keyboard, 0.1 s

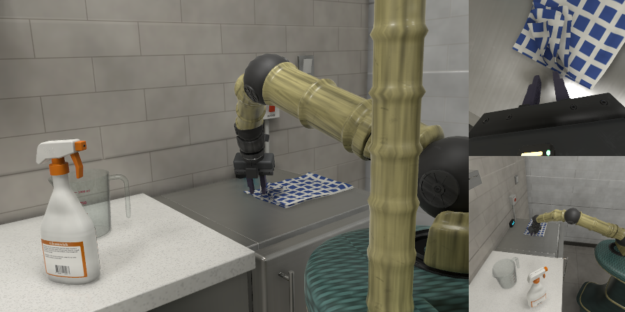R 54 359 1197, 10 91 39, 97 0 -25, 25. Camera 401, -1 21 98, 100 5 0

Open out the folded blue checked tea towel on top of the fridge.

> d1 f4 w5
